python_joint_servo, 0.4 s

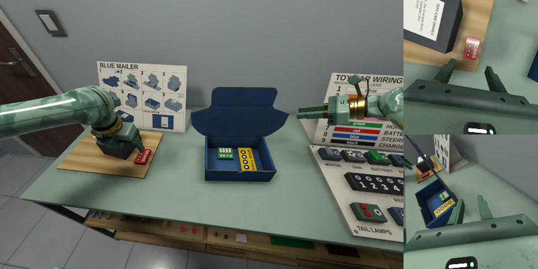R joints 73 51 -57 66 145 -74 -47, 645 -283 990, 36 79 -49, 91 -42 -1, 31. L joints 91 68 -87 122 104 -96 85, 457 301 920, 21 0 -98, 0 -100 0, 69. Torso joints 282. Base. Head 8 46. Camera 169 11 1319, 69 10 -72, 14 -99 0
right.servo_j([1.282, 0.890, -0.989, 1.153, 2.534, -1.297, -0.812])
right.gripper.move(0.031)
left.servo_j([1.585, 1.184, -1.518, 2.138, 1.812, -1.684, 1.486])
left.gripper.move(0.069)
torso.move(0.282)
base.move(0.000, 0.000, 0.000)
head.move(0.143, 0.798)

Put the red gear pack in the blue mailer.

right.servo_j([1.282, 0.891, -0.989, 1.154, 2.534, -1.297, -0.812])
left.servo_j([1.479, 1.107, -1.532, 1.997, 1.679, -1.570, 1.407])
